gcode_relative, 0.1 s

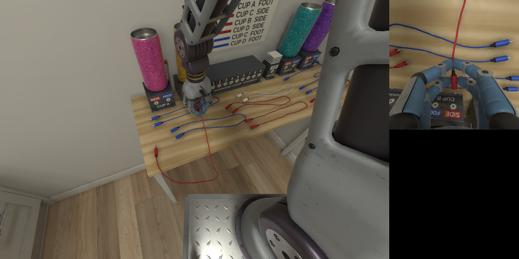R 700 176 69, 3 -7 -100, -42 91 -7, 0, tips 18 -8 146, 18 5 146, -18 12 146, -18 -13 146. Base. Head 0 55. Camera 304 190 493, 58 0 -82, 0 -100 0

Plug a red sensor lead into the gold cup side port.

G91 G1 X13.7 Y6.1 Z-5.4 A-0.1 B0.0 C-0.3 S0.2
